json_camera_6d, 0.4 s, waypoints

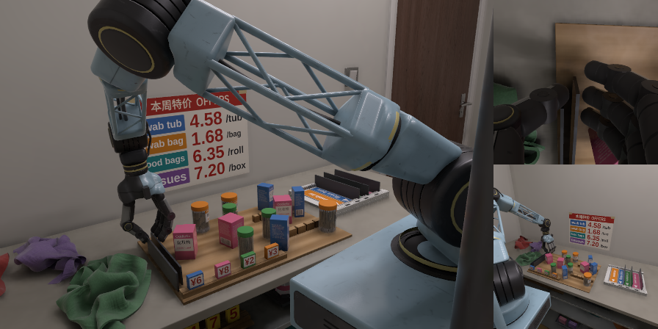R -262 186 988, 12 94 32, 84 -27 47, 14, tips 0 -20 176, 30 18 178, 0 18 178, -30 18 178. Camera 499, -4 -96 -28
{"arm": {"position": [-0.262, 0.186, 0.988], "rotation": [-0.530, -0.208, 0.822, 0.840, -0.266, 0.473], "gripper": 0.014, "thumb": [0.000, -0.020, 0.176], "index": [0.030, 0.018, 0.178], "middle": [0.000, 0.018, 0.178], "ring": [-0.030, 0.018, 0.178]}}

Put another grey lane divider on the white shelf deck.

{"arm": {"position": [-0.262, 0.186, 0.988], "rotation": [-0.532, -0.218, 0.818, 0.838, -0.270, 0.473], "gripper": 0.000, "thumb": [0.000, -0.013, 0.176], "index": [0.030, 0.018, 0.178], "middle": [0.000, 0.011, 0.178], "ring": [-0.030, 0.018, 0.178]}}
